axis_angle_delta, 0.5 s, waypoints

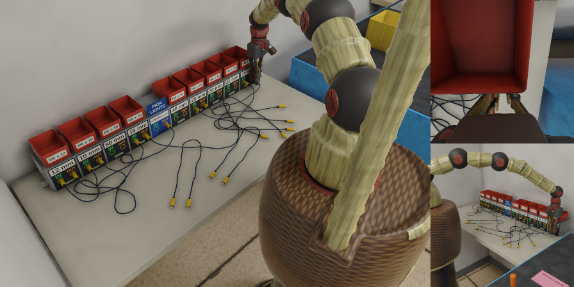R 568 -595 52, -2 1 -100, -21 -98 0, 11. Base. Camera -44 602 883, 43 -60 -68, -82 -57 -2

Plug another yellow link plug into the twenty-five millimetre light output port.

position: 1.4 -0.4 0.5; rotation: -0.57 -0.82 0.00 0.4; gripper: 0.0
base: 0.0 0.0 0.0
